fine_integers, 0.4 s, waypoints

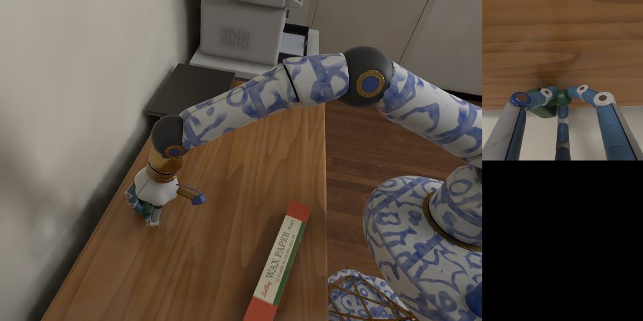R 477 539 51, 21 19 -96, -22 96 14, 21, tips 0 -17 147, 15 9 146, -17 11 147. Camera 16 677 673, 55 -46 -70, -57 -81 9
47740,53898,5094,-3046,28834,2465,2074,0,-1725,14677,1502,861,14582,-1743,1087,14686

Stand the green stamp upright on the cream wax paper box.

44504,51431,9119,-3728,31265,3504,593,0,-629,14179,299,259,13981,-347,175,13884
